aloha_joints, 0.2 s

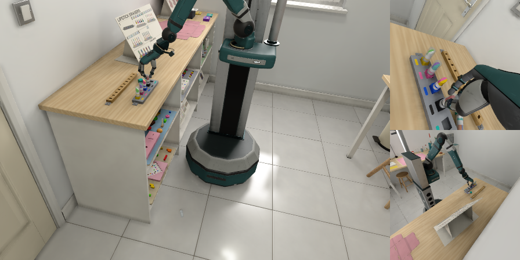R joints 57 32 119 -10 0, 363 -441 874, 2 -2 -100, 54 -84 3, 9, tips 17 36 124, 23 60 125, 1 59 125. Torso joints 619. Base. Camera 1554 61 1526, -77 -15 -62, -23 97 6
[0.997, 0.556, 2.080, -0.169, -0.001, 0.09, 0.017, 0.036, 0.124, 0.023, 0.060, 0.125, 0.001, 0.059, 0.125, 0.619, 0.000, 0.000, 0.000]

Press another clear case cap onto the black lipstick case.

[0.997, 0.577, 2.074, -0.183, -0.001, 0.00, 0.018, 0.066, 0.110, 0.020, 0.043, 0.118, 0.005, 0.043, 0.117, 0.619, 0.000, 0.000, 0.000]
